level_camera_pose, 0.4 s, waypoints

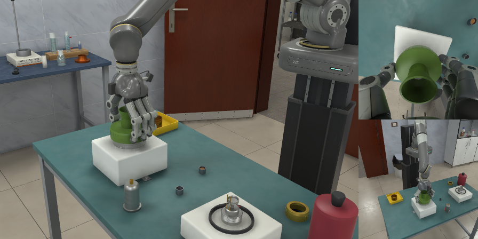R -142 488 1058, 0 100 0, 74 0 -68, 105, tips 0 -64 176, 30 57 178, 0 64 178, -30 57 178. Camera 627, 1 40 92, 100 -2 0
R464622515500600500574500432105t500500500i500500500m500500500r500500500

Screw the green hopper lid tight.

R464622514499600500495500400091t500531498i500482499m500478500r500482499
